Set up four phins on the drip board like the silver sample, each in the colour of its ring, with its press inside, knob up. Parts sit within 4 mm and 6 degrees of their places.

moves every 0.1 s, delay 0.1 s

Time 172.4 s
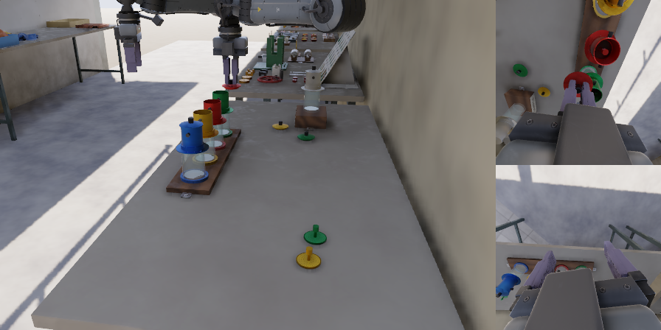C524 R412560567500600500488500599094e479514623 L485568550500600500400500509013e552512491

L478506477500489500500
L483506483499492501500
L488504488499494501500
L493503493
L497502497500499500500
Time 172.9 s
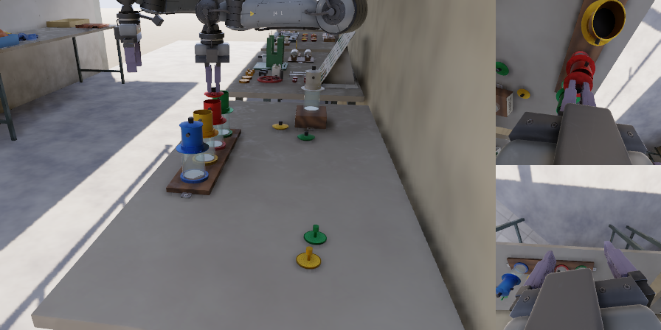C524 R412559567500600500488500599094e479514623 L475571540500600500400500492013e555514499

hold
hold
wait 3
L500500501
hold
hold
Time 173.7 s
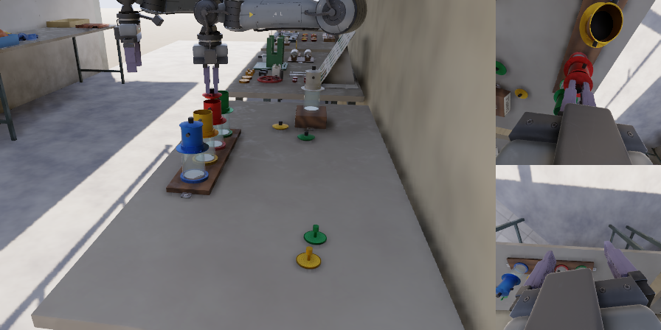C524 R412560567500600500488500599094e479514623 L474571539500600500400500492013e554514499

hold
L500503500
L500506501
L500509501
L500509500
L500507500
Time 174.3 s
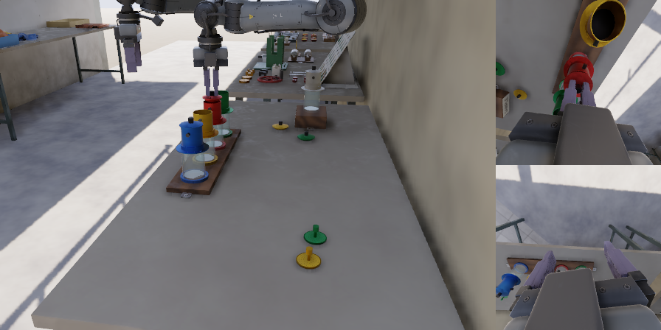C524 R412560567500600500488500599094e479514623 L474574540500600500400500492013e555514500

L500505500
hold
hold
hold
L500500500500500500517
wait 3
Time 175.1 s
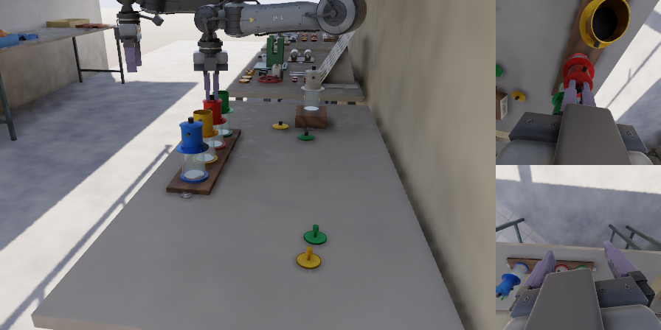C524 R412560567500600500488500599094e479514623 L474576540500600500400500492013e555514501

hold
hold
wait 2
L500497500
L501492500
L500485498500499500500
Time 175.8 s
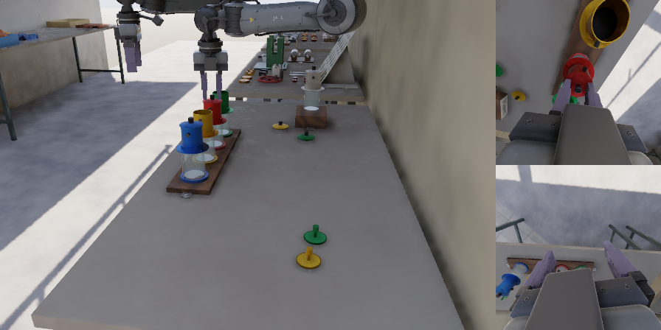C524 R412560567500600500488500599094e479514623 L474575540500600500400500492030e555514500

L499479496500498500500
L499480487500496500500
L499487474500493500500
L499494462500489500500
L499497452500486500500
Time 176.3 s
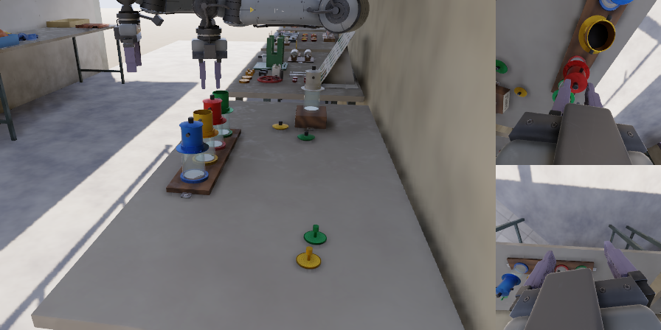C524 R412560567500600500488500599094e479514623 L474567533500600500401500485030e557513499

L500497446500485500500
L502497445499484500500
L504498445499484500500
L506499444499484499500
L508499445499483499500
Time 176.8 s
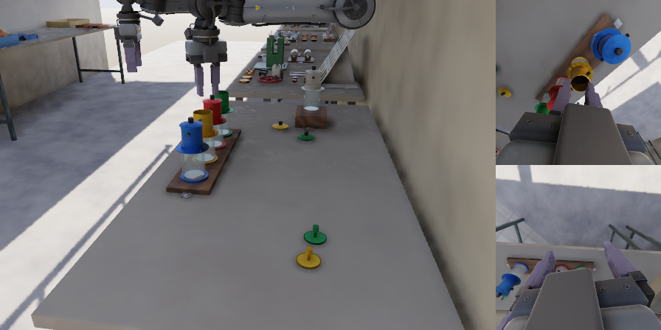C524 R412560567500600500488500599094e479514623 L476565502499600501411500455030e562513517

L510499445499483500500
L512502446499484500500
L514507448499484500500
L515513448499483500500
L517518450499484500500
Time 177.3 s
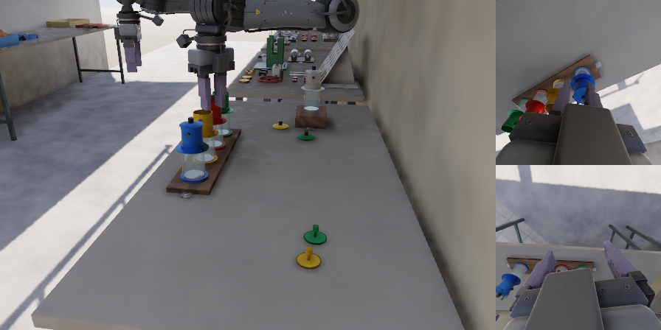C524 R412560567500600500488500599094e479514623 L483566473499600500429500430030e551518525

L518521452499485499500
L520523454500484499500
L522523454499484500500
L523523455499485500500
L525523456499485499500
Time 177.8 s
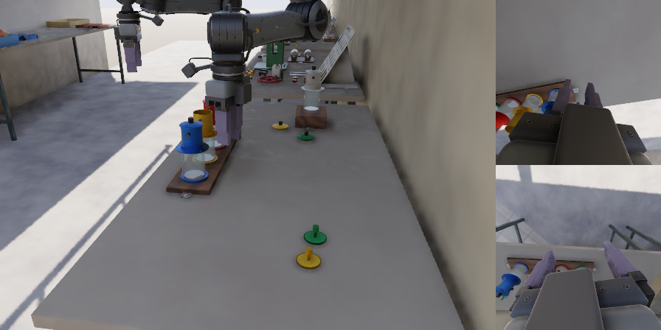C524 R412560567500600500488500599094e479514623 L495578447499600500453500412030e532522523

L526522457499485499500
L528523458499485500500
L529523459500485500500
L530523460500485500500
L531523460499485499500
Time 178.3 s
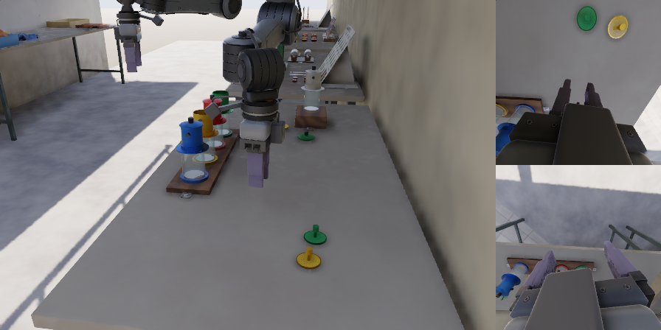C524 R412560567500600500488500599094e479514623 L510591425500600501480501402030e516521508

L530523464499486499500
L529520467499488500500
L526517472499490500500
L521514478499491500500
L514510484499493500500
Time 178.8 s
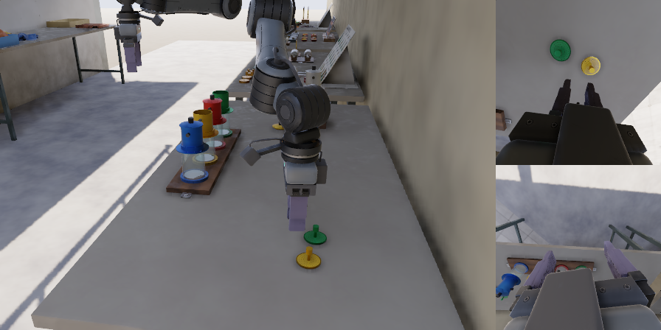C524 R412560566500600500488500599094e479514623 L527602408500600500503500400030e514515487

L509506490
L505503494500498500500
hold
hold
hold
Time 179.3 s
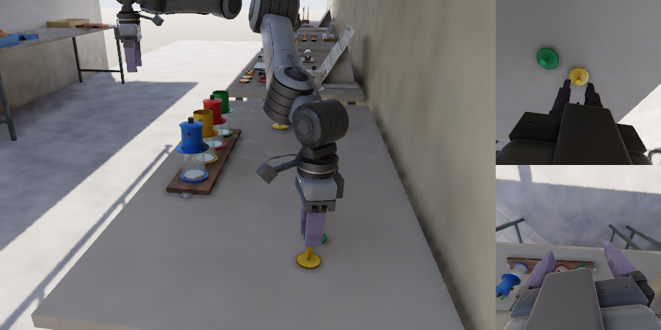C524 R412560567500600500488500599094e479514623 L530605404499600500509500400030e515513482

hold
L500505500
L500510500
L500514500
L500515500
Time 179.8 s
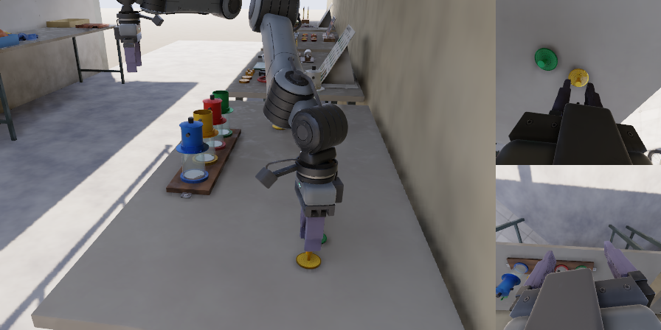C524 R412560567500600500488500599094e479514623 L530608404500600500509500400030e515512481

L500512500
L500507501
L500503501
L500501500
hold
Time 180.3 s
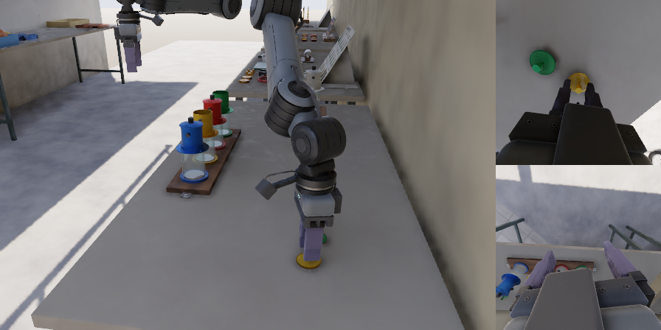C524 R412560567500600500488500599094e479514623 L530612404499600500509500400030e516511479

hold
L500500500500500500478
hold
hold
hold
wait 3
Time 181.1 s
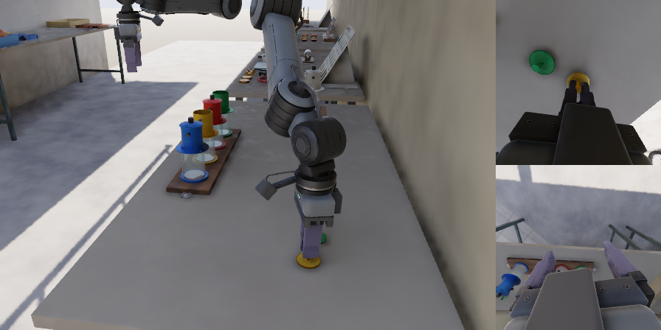C524 R412560567500600500488500599094e479514623 L530612404500600500509500400011e516511478

hold
L500499500500500500496
L500494500
L499488501
L493482506500501499500
L486478512500502499500e494512527
L476476520500503500500e494513535
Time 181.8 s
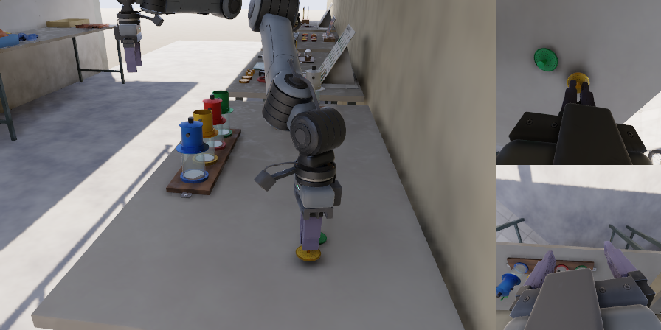C524 R412560566500600500488500599094e479514623 L528606405500600500508500400011e513515486

L469475526500504500500e496513538
L464475530501504500500
L464475533501504500500
L466474534501505500500
L467475535501505501500
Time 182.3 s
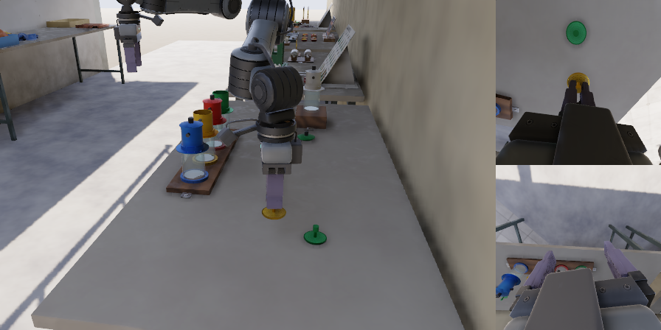C524 R412560567500600500488500599094e479514623 L512593419501600499501499400011e513520503

L469475536501505501500
L470475538501505500500
L471475539501505500500
L473476540501504500500
L475476541501504500500
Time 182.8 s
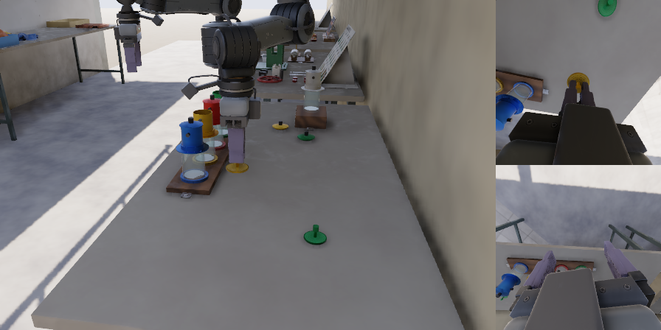C524 R412560567500600500488500599094e479514623 L493577440500600499491499400011e535521514

L477476543501505500500
L478476544501505500500
L480477545501505500500
L482480546501505501500
L483484547501505500500
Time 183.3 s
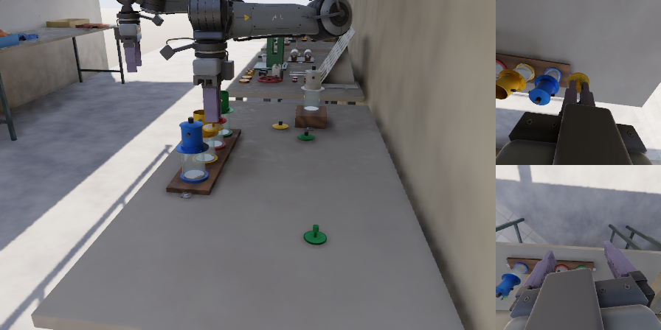C524 R412560567500600500488500599094e479514623 L481564464500600500482500402011e552517507

L485492550500505500500
L487499552500505500500
L489504554501505500500
L490505552501505500500
L492508548500505500500
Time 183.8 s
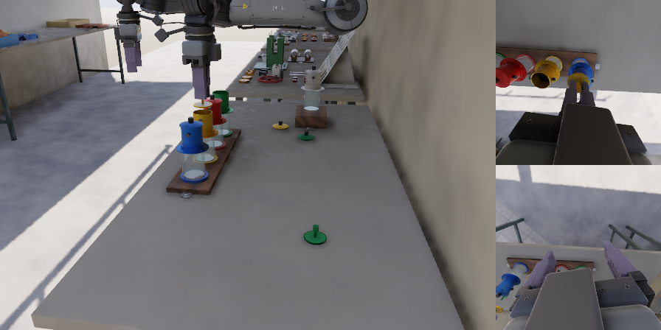C524 R412560567500600500488500599094e479514623 L473562489500600500473500404011e556514501

L495511542500504500500
L497514533500503501500
L498515525501503501500
L499512516501502500500
L499507509
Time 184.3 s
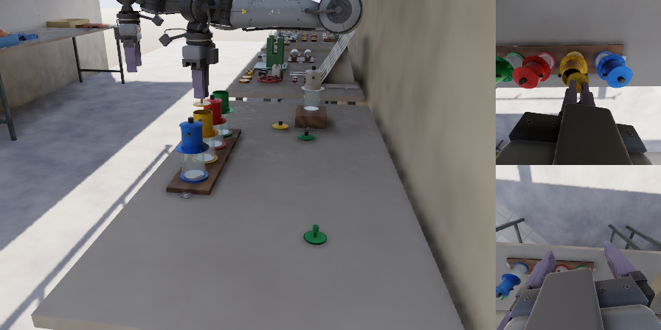C524 R412560567500600500488500599094e479514623 L470568510500600500466500406011e554515501

L500504503
hold
hold
hold
L500502500
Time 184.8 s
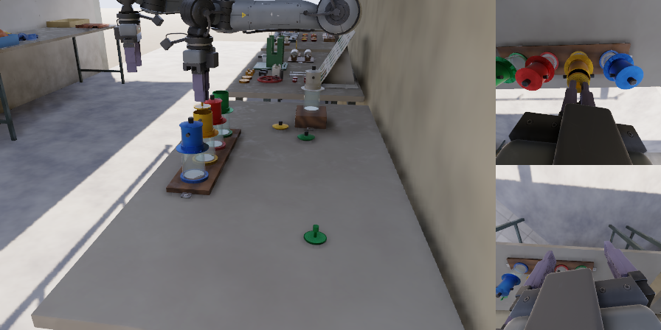C524 R412560567500600500488500599094e479514623 L470570512500600500466500406011e554515502

L500506500
L501512500
L501517500
L500518500
L500517500
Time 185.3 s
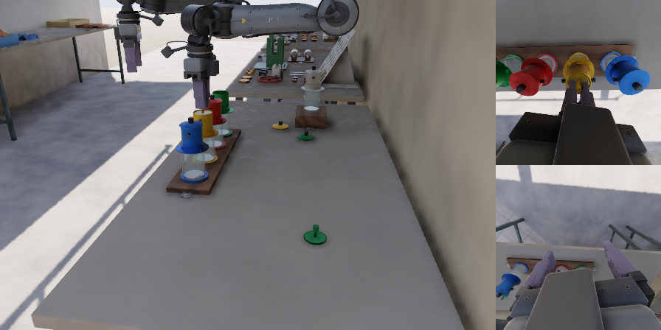C524 R412560567500600500488500599094e479514623 L470577512500600501466500406011e554516512

L500515500
L500512500
L499507500
L500504500
L500502499
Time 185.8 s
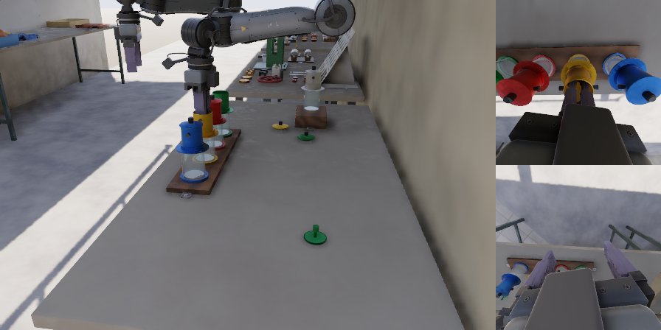C524 R412560567500600500488500599094e479514623 L470582513500600500466500406011e554517519

hold
hold
L500500500500500500510
L500500500500500500505
hold
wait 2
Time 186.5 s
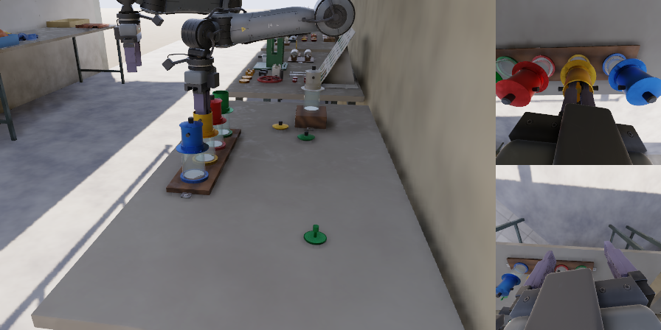C524 R412560567500600500488500599094e479514623 L470583512500600500466500406011e554517520

hold
L500499500
L500495500
L500489500
L500479499
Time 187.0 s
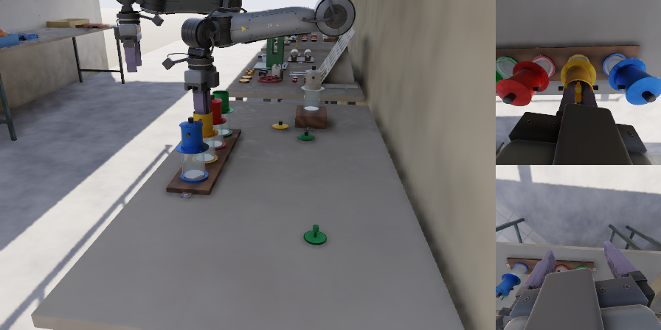C524 R412560567500600500488500599094e479514623 L470582512500600500466500406016e554517519

L500472496
L502473485500500499500
L504477475
L507482464499500498500
L510487455
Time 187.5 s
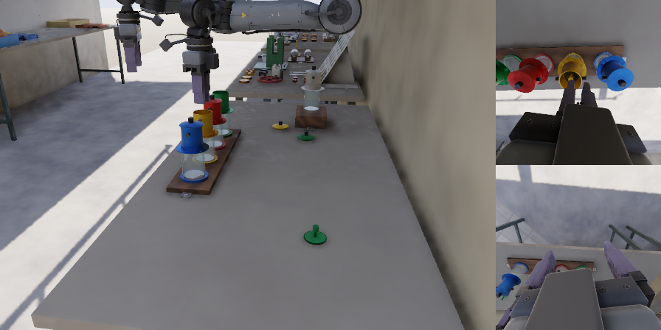C524 R412560567500600500488500599094e479514623 L472568504500600500466500406016e556514501

L512492450499500498500
L515497452499500497500
L518501452499500497500
L520505452499500498500
L521512455499500498500
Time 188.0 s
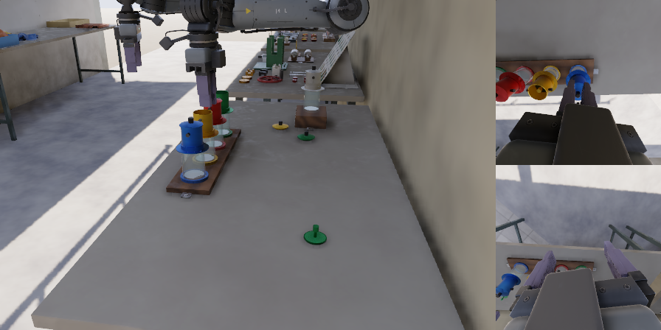C524 R412560567500600500488500599094e479514623 L480565478505600499466500406016e557515507

L522519457499500498500
L523522459498500498500
L526522461498500497500
L528523462
L529523463499500498500
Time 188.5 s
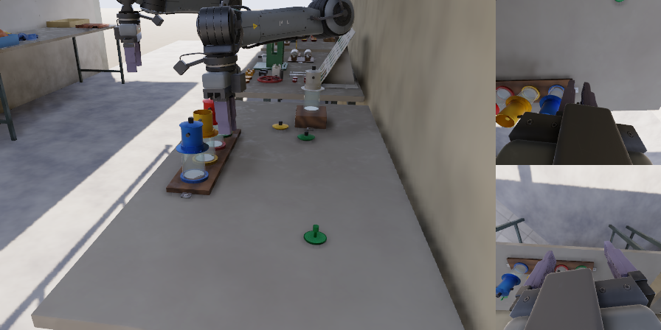C524 R412560567500600500488500599094e479514623 L494576455508600497466500406016e546519517

L531524467498500497500
L533524467
L534524469498501498500
L535524470499501498500
L537524472499500497500
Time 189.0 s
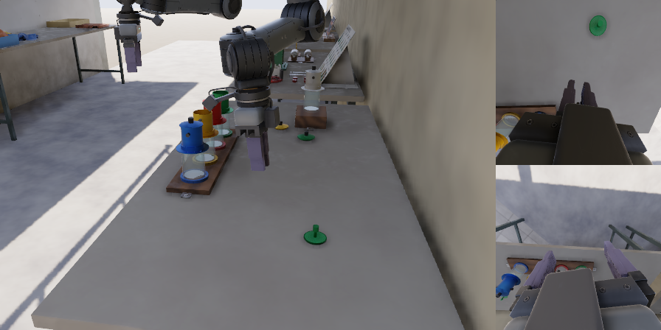C524 R412560567500600500488500599094e479514623 L510587439511599496466500406016e534522520

L536524473
L534522477498500498500
L530519481
L525516485
L519512488499500499500
